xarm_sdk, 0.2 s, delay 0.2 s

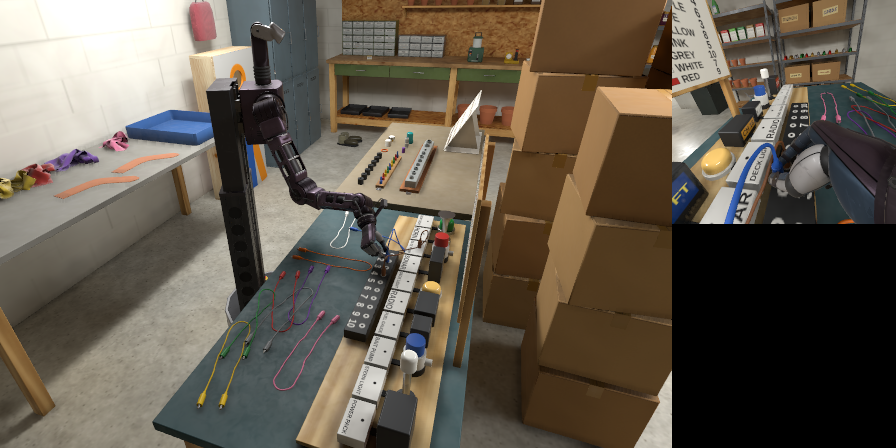R 434 -593 90, 61 -41 -68, -57 -82 0, 3, tips 13 28 105, 13 50 106, 6 37 53, -8 36 48, -18 35 44. Base. Camera 190 -1668 838, 7 86 -50, 100 -9 -2
arm.set_servo_cartesian([434.1, -593.1, 90.3, -179.6, -47.2, -34.9])
arm.set_gripper_position(30)
arm.move_thumb(12.8, 28.2, 104.7)
arm.move_index(13.0, 50.0, 106.1)
arm.move_middle(5.5, 37.3, 53.4)
arm.move_ring(-8.2, 35.8, 48.1)
arm.move_little(-18.4, 35.2, 43.7)
base.move(0.0, 0.0, 0.0)

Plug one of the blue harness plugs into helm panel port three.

arm.set_servo_cartesian([432.5, -592.9, 90.7, -179.6, -47.2, -34.9])
arm.set_gripper_position(0)
arm.move_thumb(13.8, 37.2, 102.3)
arm.move_index(14.2, 40.8, 103.2)
arm.move_middle(5.5, 37.2, 53.5)
arm.move_little(-18.0, 34.4, 43.5)
base.move(0.1, 0.1, 0.0)
